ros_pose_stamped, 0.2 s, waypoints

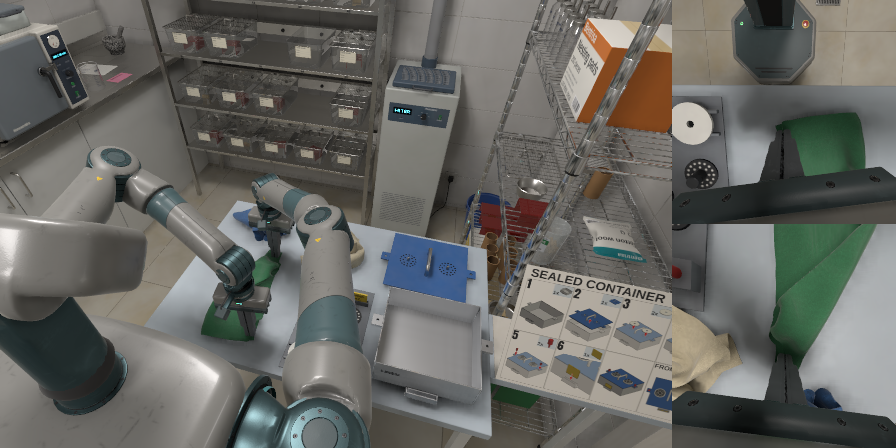R 708 112 16, 0 0 -100, -2 100 0, 1. L 426 69 15, 0 0 -100, -15 99 0, 2. Base. Camera -52 -285 912, 71 19 -68, 27 -96 2
right_pose: {position: {x: 0.7084, y: 0.1116, z: 0.0164}, orientation: {x: 0.008, y: -1.000, z: 0.001, w: 0.001}}
right_gripper: {position: 0.0005}
left_pose: {position: {x: 0.4263, y: 0.0693, z: 0.0152}, orientation: {x: 0.077, y: -0.997, z: 0.000, w: 0.001}}
left_gripper: {position: 0.0019}
base: {forward: 0.0000, left: 0.0000, turn_left: 0.000}

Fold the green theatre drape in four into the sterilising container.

right_pose: {position: {x: 0.7094, y: 0.1107, z: 0.0171}, orientation: {x: 0.008, y: -1.000, z: 0.003, w: 0.001}}
right_gripper: {position: 0.0052}
left_pose: {position: {x: 0.4264, y: 0.0691, z: 0.0145}, orientation: {x: 0.078, y: -0.997, z: 0.000, w: 0.001}}
left_gripper: {position: 0.0028}
base: {forward: 0.0000, left: -0.0002, turn_left: 0.000}
